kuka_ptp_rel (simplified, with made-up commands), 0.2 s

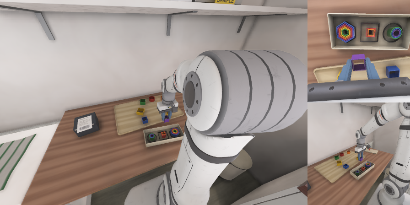R joints 17 -3 126 0 56 -15, 393 -102 91, 0 0 -100, 2 100 0, 31. Torso joints 396. Base. Camera 5 121 560, 74 -27 -62, -34 -94 0

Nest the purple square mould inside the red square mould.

PTP_REL {A1 -2.25, A2 -4.68, A3 4.97, A4 -0.09, A5 -0.09, A6 5.14}
GRIP(29.3)
